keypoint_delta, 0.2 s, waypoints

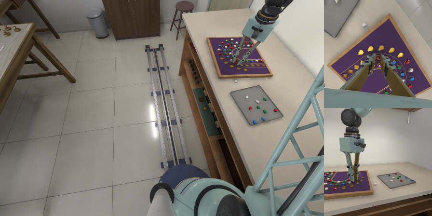R 486 572 655, 0 100 0, -74 0 68, 19. Base. Camera 625, 0 88 47, 100 0 0

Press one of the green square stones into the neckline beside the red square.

R501485490496500502504500498 B500500500
